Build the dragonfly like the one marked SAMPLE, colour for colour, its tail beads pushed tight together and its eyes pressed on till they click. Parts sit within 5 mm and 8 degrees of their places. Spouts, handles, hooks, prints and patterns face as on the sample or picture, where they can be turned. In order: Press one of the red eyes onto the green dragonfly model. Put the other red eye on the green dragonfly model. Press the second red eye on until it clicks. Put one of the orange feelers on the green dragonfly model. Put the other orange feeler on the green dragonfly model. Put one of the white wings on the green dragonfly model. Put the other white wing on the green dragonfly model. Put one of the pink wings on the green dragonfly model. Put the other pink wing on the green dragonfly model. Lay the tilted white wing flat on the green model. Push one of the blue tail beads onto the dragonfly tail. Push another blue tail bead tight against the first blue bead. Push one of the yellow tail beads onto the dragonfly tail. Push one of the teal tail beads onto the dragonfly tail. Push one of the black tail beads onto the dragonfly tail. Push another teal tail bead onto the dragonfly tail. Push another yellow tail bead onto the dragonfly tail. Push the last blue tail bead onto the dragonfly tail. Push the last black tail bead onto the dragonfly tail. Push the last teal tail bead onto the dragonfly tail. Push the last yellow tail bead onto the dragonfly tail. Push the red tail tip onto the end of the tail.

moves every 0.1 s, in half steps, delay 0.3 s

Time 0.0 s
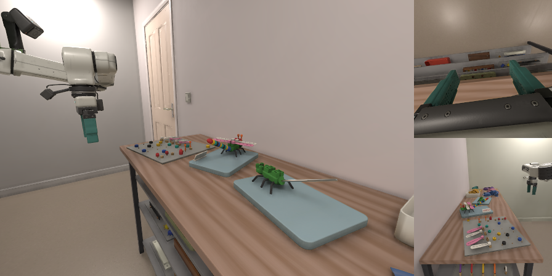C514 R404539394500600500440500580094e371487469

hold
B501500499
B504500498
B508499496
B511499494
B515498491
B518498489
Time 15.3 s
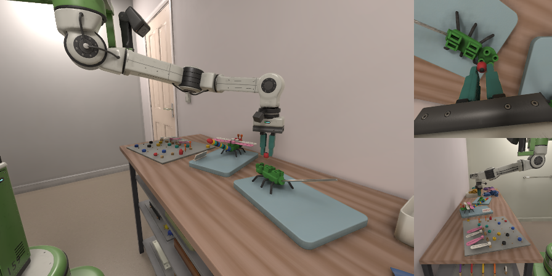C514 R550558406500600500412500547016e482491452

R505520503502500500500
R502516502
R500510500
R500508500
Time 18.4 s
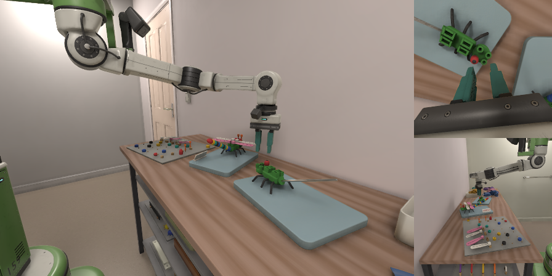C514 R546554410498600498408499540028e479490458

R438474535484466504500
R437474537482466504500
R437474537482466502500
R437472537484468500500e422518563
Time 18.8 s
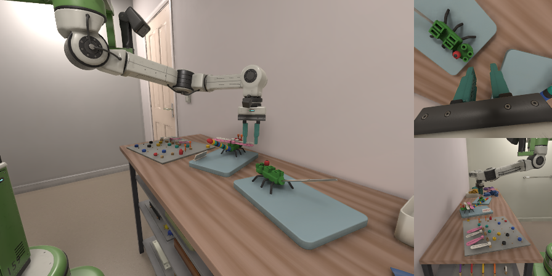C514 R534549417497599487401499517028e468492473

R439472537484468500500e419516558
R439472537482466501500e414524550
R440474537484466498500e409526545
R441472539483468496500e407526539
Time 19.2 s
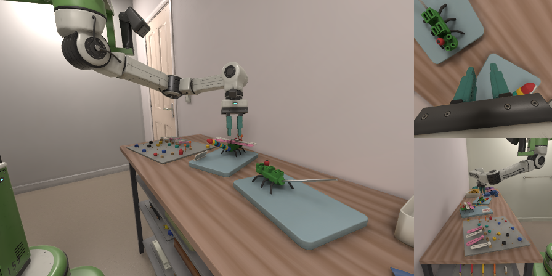C514 R520543425502597474400499492028e452497487

R441472539483468496500e404526534
R442474536485468496500
R454478529487474496500
R467482523491482495500
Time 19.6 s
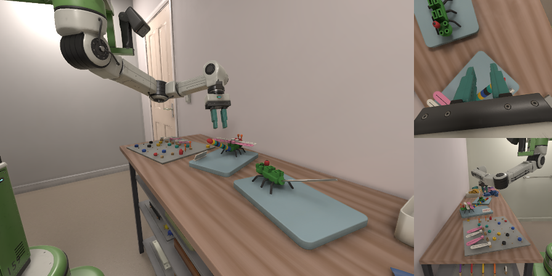C514 R507537434512592463405499467028e431503496

R484492512496490499500
hold
R500500500
hold
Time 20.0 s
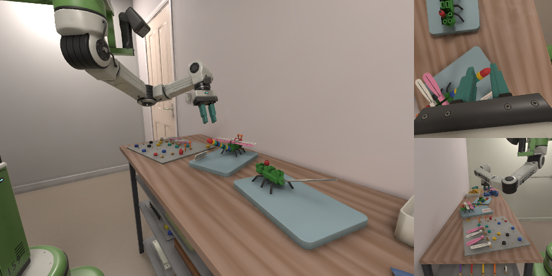C514 R500533439520589460411499454028e418507498

hold
hold
B500497504
B499487517
B497474535
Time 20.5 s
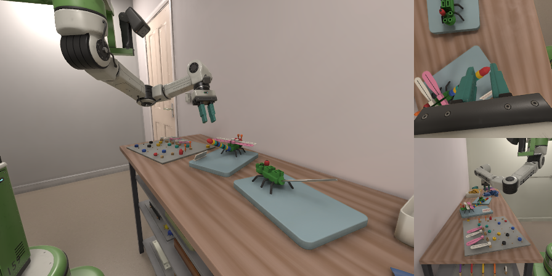C514 R500533439520589460411499454028e418506498

B497463549
B497456558
B497454561
B497457558
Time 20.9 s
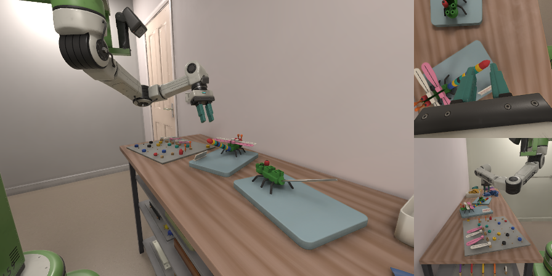C514 R497533446524589462416499445028e410506497

B497464549
B498475534
B499488516
hold
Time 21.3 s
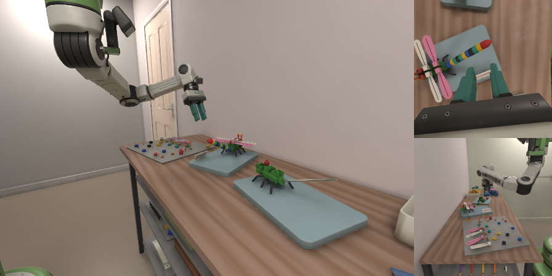C514 R489533458530589467427499432028e395506493

hold
hold
hold
R484508504497492496500
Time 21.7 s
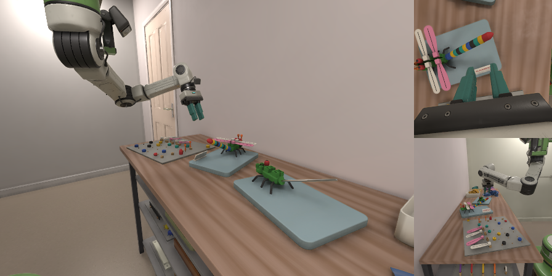C514 R488533459531589467429499430028e392507492

R467520511495484495500
R450530517493476491500
R440538520490472487500
R436540521492468487500
R434540521492468487500e397556415
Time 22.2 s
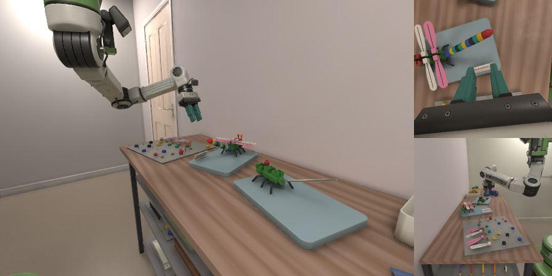C514 R483536461536588468435499424028e382513487

R435540523492468485500e402552403
R433540526494468485500
R435540523494468487500
R435540523496468486500
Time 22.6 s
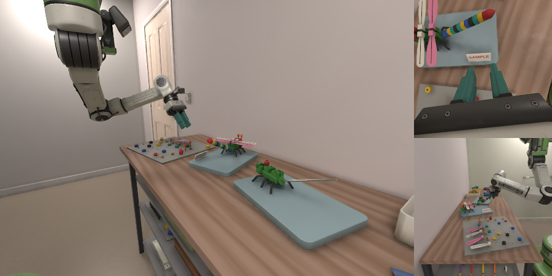C514 R468546467554580474457500410028e359526469

R433540526498468484500
R433540527498468484500
R431540528498468484500
R431540528498468484500
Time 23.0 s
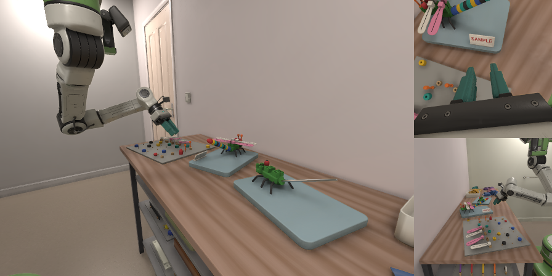C514 R456554471566573484477500403028e344536442

R431540528500468484500
R435538525500470486500e484500403
R446532520501476490500e481488436
R462522515501482492500e477480465
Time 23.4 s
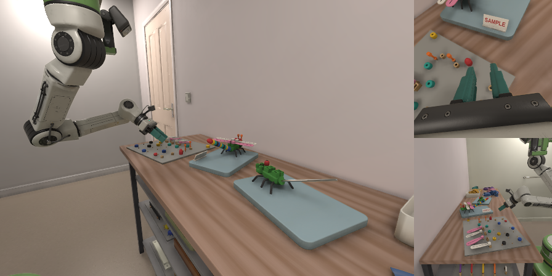C514 R441562477577564501501500400028e338539416

R479512509501490496500e484486484
hold
hold
hold
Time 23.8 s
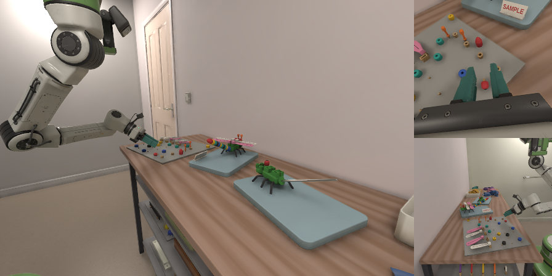C514 R431569482581557515518500402028e334536407

hold
R500514502
R500530502
R500538500
R500538500e500500502
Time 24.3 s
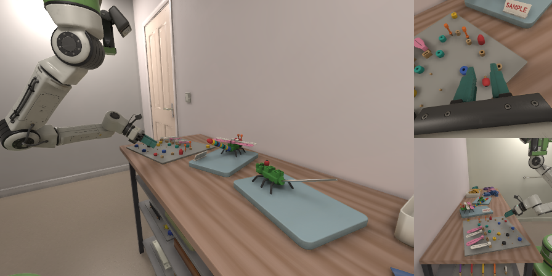C514 R431569482580557515518500402028e334536407

R500532500e493492509
R500524500e491490509
R500514500e495496505
R500506500
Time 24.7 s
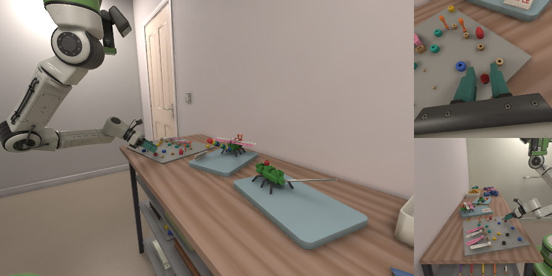C514 R431578482581557515518500402028e335537407

R500502500
R500500500500500500492
hold
hold
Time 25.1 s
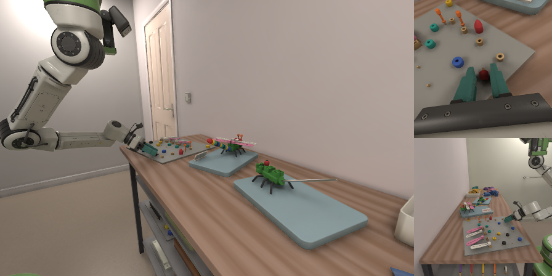C514 R431580482580557515518500402028e334536408

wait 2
R500500500500500500492
hold
R500500498500500500493
hold
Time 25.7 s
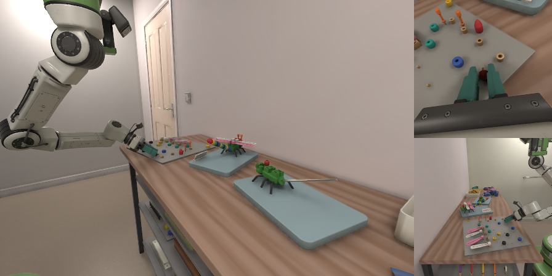C514 R431580482581557515518500402017e334536408

R500500500500500500493
R500500500
hold
hold
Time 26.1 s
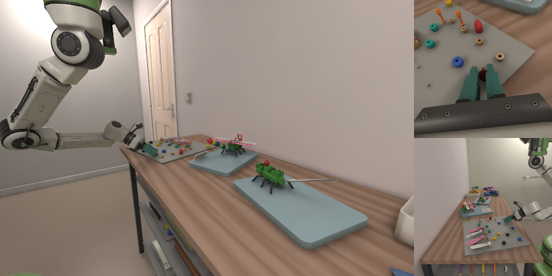C514 R431580482581557515518500402017e334536407

R500480500
R504456497
R515430490
R529416480
R548416467
R561428457498504500500
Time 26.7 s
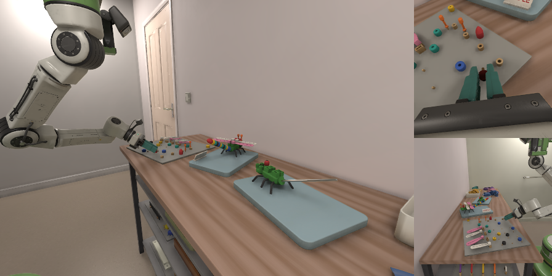C514 R433569480580558515518500402017e332534409

R557448458497520508500
R545470459499540518500
R539482460500552526500
R539484460502554528500
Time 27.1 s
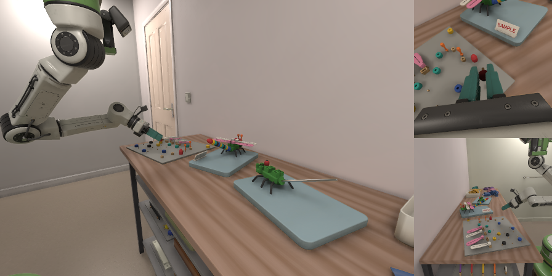C514 R443556473580560510512500401017e331532418

R546482455506554527500
R556480450508554525500
R565478444509552523500e602480635
R569478444511550523500e623478626
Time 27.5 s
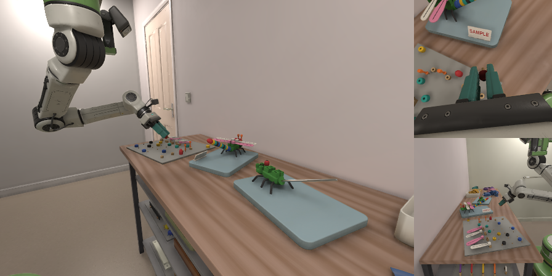C514 R452552464564575482473500404017e338525449

R573478441515550520500e640462622
R575478441517552520500
R577476441519552518500
R579474441521552517500
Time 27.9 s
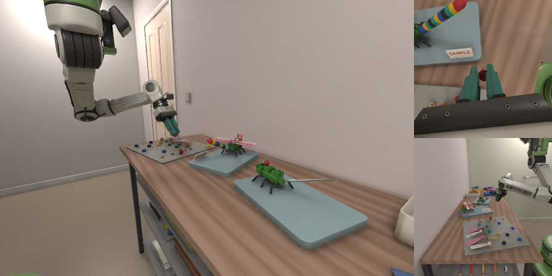C514 R468547450537587469435500424017e363519477

R579474441522554515500e686430547
R581474442524556513500e681428525
R581474444523554509500e676430500
R581476444525554507500
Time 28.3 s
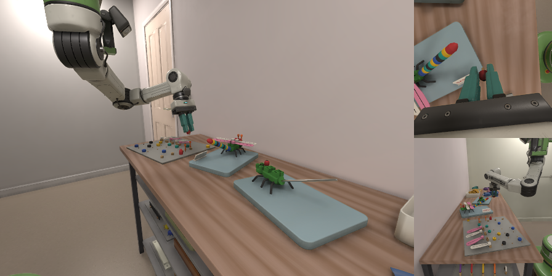C514 R483542440516595472413500451017e402505493

R579478447527554504500
R578482449529554502500
R578486453528554498500
R577490455528554496500e607444439
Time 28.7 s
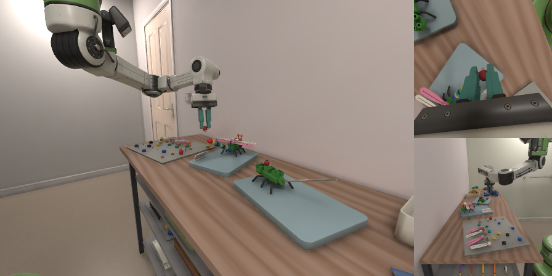C514 R500537428501599487401500490017e438491489

R573494458527554494500e590448439
R571498460527554490500e574462439
R569506462525554488500e559474445
R567510462522554487500e549478449
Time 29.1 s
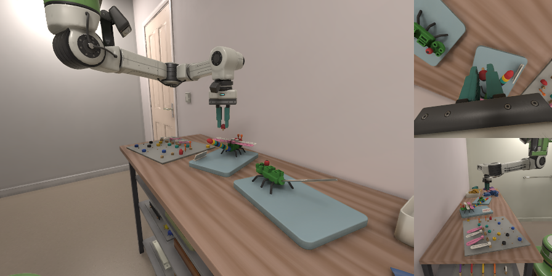C514 R516535418502600508405500530017e461480476

R562520465522554483500e537482461
R558524468519554479500e524502470
R550536471519554479500
R547542473517554477500
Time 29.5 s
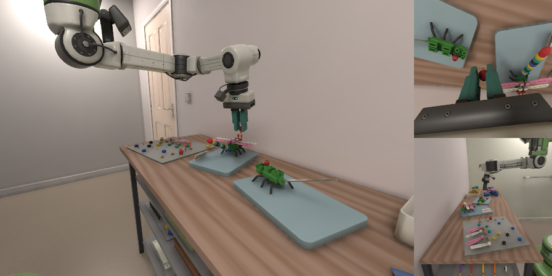C514 R531538410518596521424500565017e472474464

R537556479513554476500
R528564484511552476500
R516562488507542481500e486524514
R507550493504530485500
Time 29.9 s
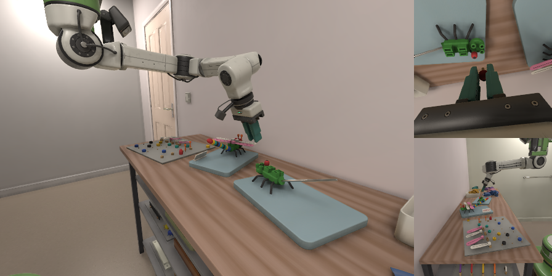C514 R541547404542588521456500590017e474479461

R502530498501516492500
hold
hold
hold
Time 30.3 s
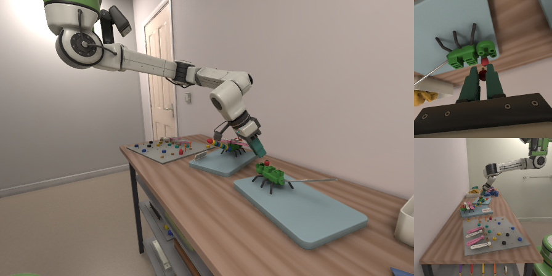C514 R544558402556582512479500598017e472483463

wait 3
R498498502
hold
hold
R500500500
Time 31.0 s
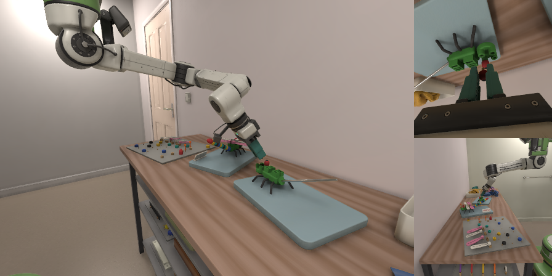C514 R544558402556582512479500598017e471484464

hold
R500502500
R500512500
R500522498502502500500
R500526498
R498524498
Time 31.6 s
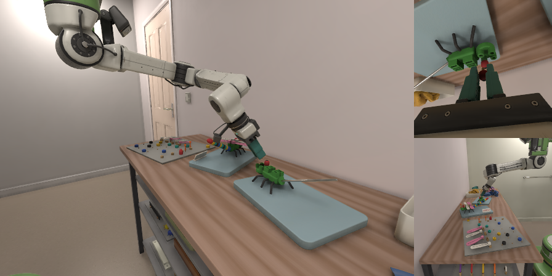C514 R544559402556582512479500598017e471484464

R498518500
R500512500
R500510500
R500510500
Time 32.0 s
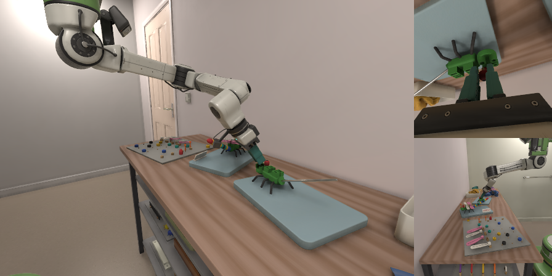C514 R543564402556582512480499598017e471488463

R500506500
R500506500e503500495
Re504496497
hold
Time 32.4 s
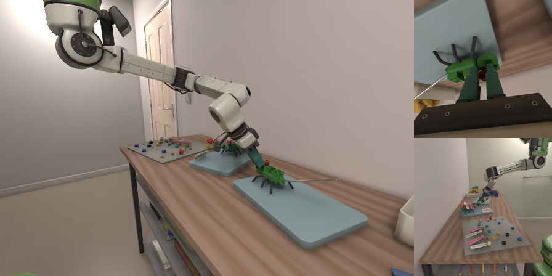C514 R543565402556582512480499598017e471489462

hold
hold
R500500500500500500510
R500500500500500500503
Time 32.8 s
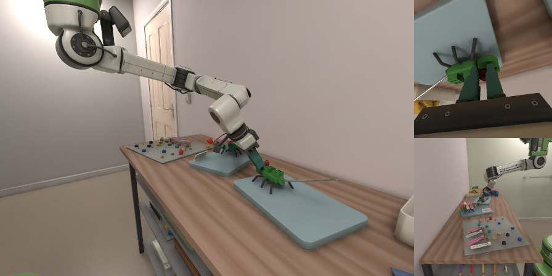C514 R543566402556582512480499598017e472488462

hold
hold
hold
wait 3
R500478500
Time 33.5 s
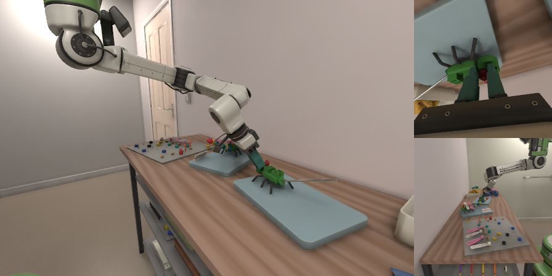C514 R543566402556582512480499598020e472488462

R500460500500500502500
R500464500497500510500
R502480500495500521500
R504492501492500529500e512482488
R504500501493500535500e516490482
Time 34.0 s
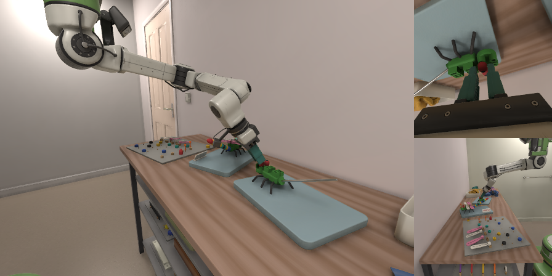C514 R543560402553584512480499598020e472485463

R504504499493500537500
R502506498491500536500
R502502500491500536500
R502502502491500536500
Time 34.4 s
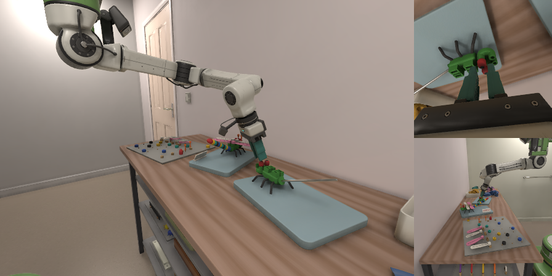C514 R544560402531595507480499598020e475484459

R502502500492500531500
R500502498495500523500
R500500498498500512500
hold
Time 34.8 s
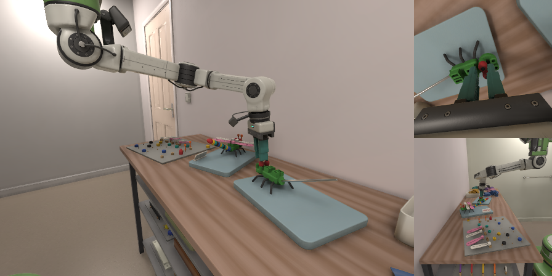C514 R545561402504600501480500598020e478487453

hold
R500500500500500500492
hold
hold
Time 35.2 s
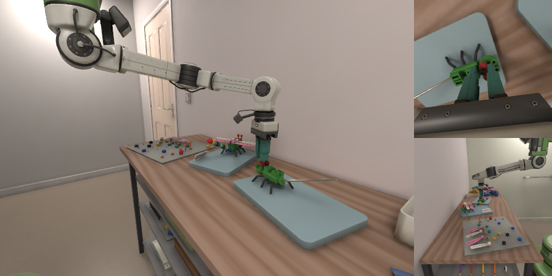C514 R545561402500600500480500598020e479487450

hold
R498498500500500500493
R498498500500500500495
R500498500
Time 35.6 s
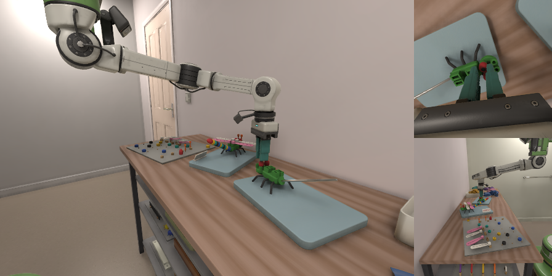C514 R545561402500600500480500598009e479487450

R500500500500500500497
hold
R500506500
R500514500
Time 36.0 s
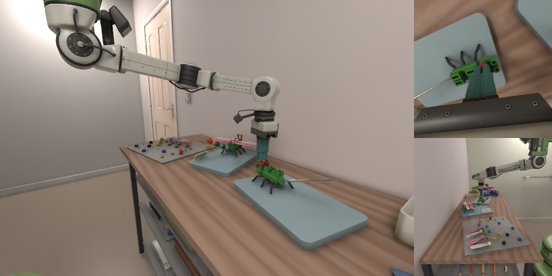C514 R545561402500600500480500598000e479487451

R500514500
R500510500
R500512500e502498498
R500516500
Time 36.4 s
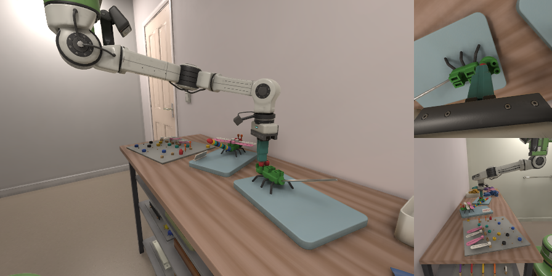C514 R545563402500600500480500598000e479489450

R500518500
R500520500
hold
hold
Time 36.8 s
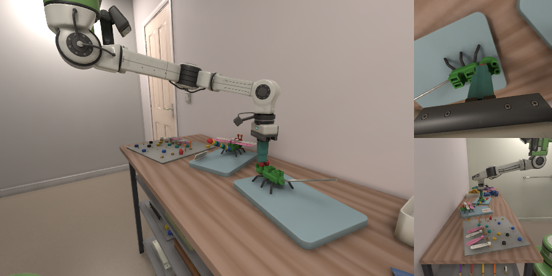C514 R545563402500600500480500598000e480488450

R500502500
R500486500
R500482500
hold
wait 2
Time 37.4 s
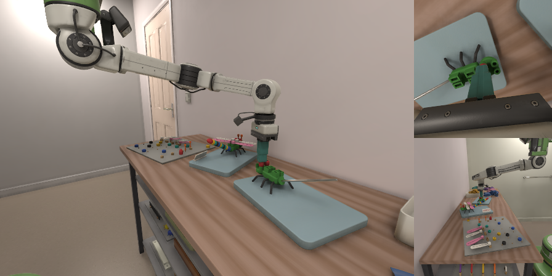C514 R545561402500600500480500598000e480487450

R497480505
R490462514500500500523
R469454537
R450460560e456474573
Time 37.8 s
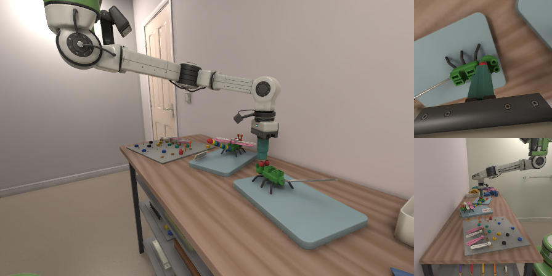C514 R545559403500600500480500598000e479486451

R436472576500502500500e439478585
R431484582e433488582
R427490587e426490579
R427490587500502500500e421492574
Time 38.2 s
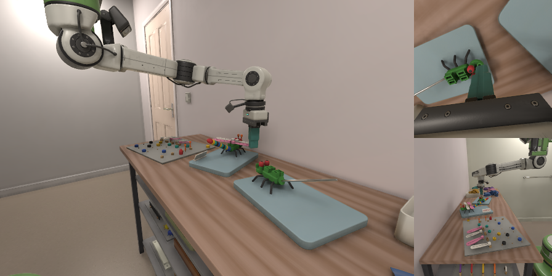C514 R535551414501600500480500598004e471481465

R429490585e420490566
R429490585500502502500e417488560
R429490585500502502500e415488554
R427490587e406488551
